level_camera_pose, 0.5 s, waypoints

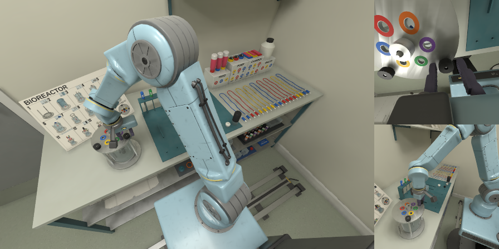R -275 519 354, 0 100 0, 89 0 46, 36. Base. Camera 710, 0 78 63, 100 0 0
R431630338500600500589500546036 B500500500

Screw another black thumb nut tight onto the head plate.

R435630336500600500497500600036
